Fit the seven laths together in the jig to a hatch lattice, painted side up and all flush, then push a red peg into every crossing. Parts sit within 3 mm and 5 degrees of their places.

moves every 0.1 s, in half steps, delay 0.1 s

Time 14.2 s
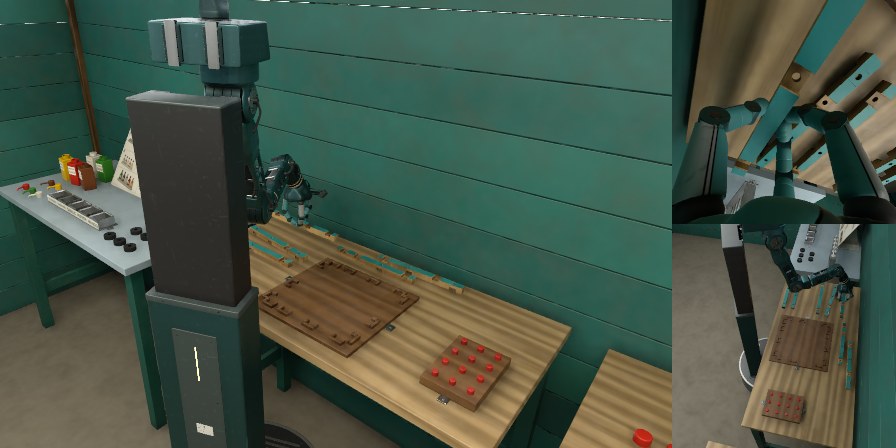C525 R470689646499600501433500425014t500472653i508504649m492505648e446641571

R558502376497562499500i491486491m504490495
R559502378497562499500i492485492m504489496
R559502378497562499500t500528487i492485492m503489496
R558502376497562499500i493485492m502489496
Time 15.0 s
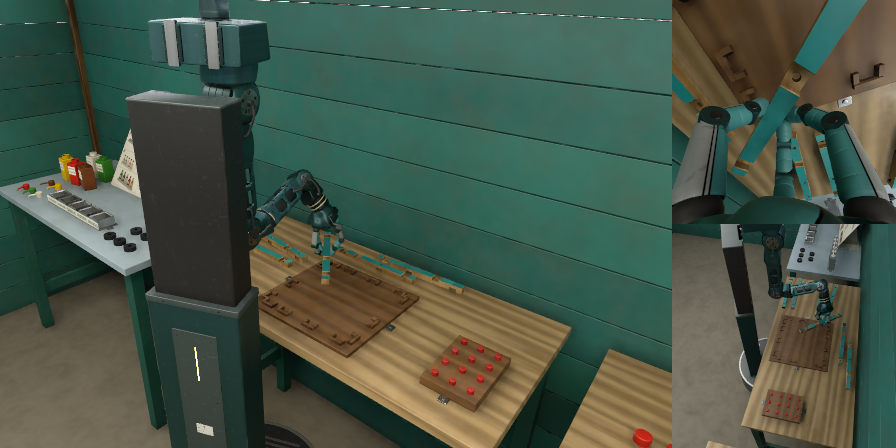C525 R494689595499600501400499505014t500472653i508504649m492505648e441646543

R558500376497562499500i495484493m500488497
R558502376497562499500i495484493m499488497
R556506382497558499500i495484493m499488497
R544526407497544499500i495484493m499488497
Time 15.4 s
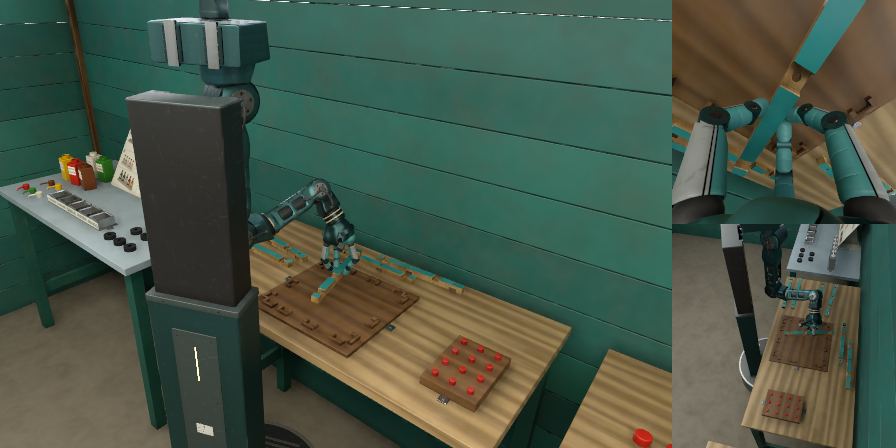C525 R506689569499600501412499548014t500472653i508505649m492505648e438646540

R529540441497530499500t500529485i495484493m499488497
R513532472i495484493m499488497
Ri495484493m499488497
Ri495484493m499488497
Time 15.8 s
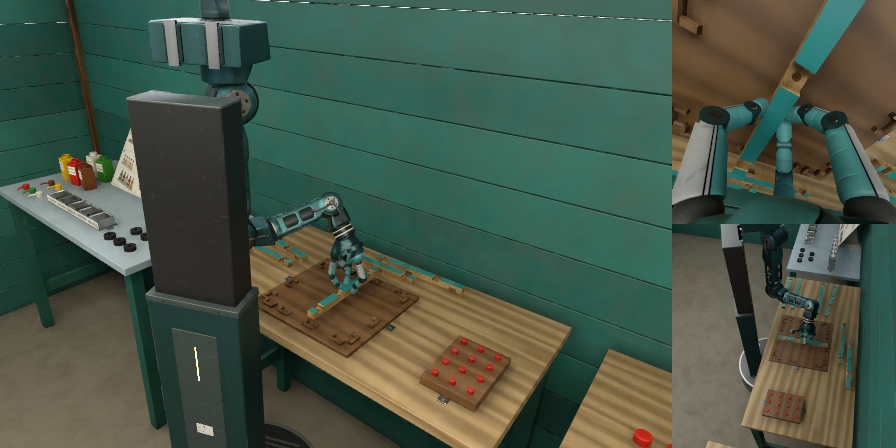C525 R511695558499600501422499563014t500472653i508505649m491505648e438646541

R500500500i495485493m499488497
R500502500i495485493m498488497
R498504501497502499500i495485493m498488497
R496506502i495485494m499488498
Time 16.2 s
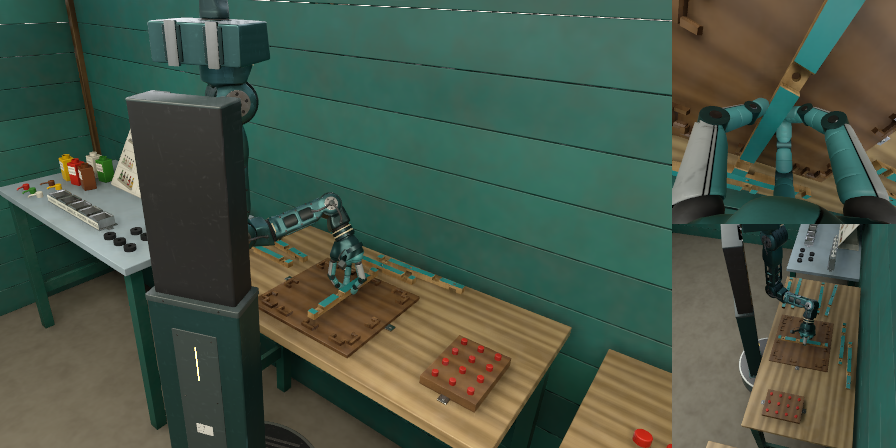C525 R511695558500600500422500563015t500472653i508505649m491505647e438646541

R496508502i495485493m499488498
R497510499i495485493m499488498
R499512498i495484493m499488497
R500512500i495484493m499488497
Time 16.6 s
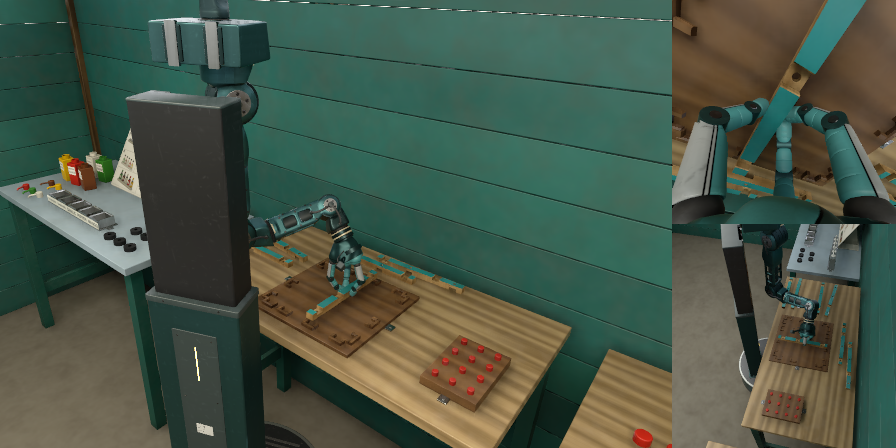C525 R510697558500600499422501563015t500472653i508505649m491505648e438646541

R500512500i495484493m499488497
R500510500i495484493m499488497
R500510500i495484493m499488497
R500510500i495484493m499488497
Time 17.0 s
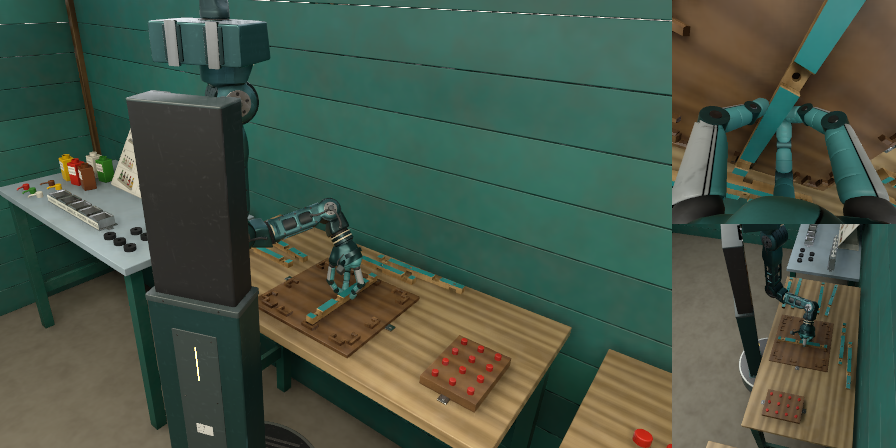C525 R510700558500600499422501563015t500472653i508505649m491505648e438646541

R500512500i495484493m499488497
R502510499i495484493m499488497
R500510500i495484493m499488497
R500508500i495484493m499488497
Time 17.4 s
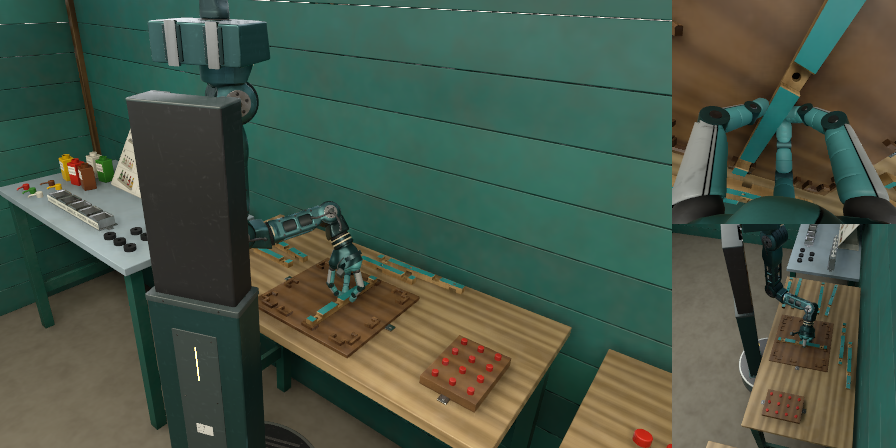C525 R511702558500600499423501563015t500472653i508505649m491505648e438646541

Ri495484494m499488498
Ri495485494m499488498
Ri495485494m499488498
Ri495484494m499488498
Rt500516494i496493497m501495499
R504506498t500502500i500499500m500499500
R505506497t500499500i501500500m499500500
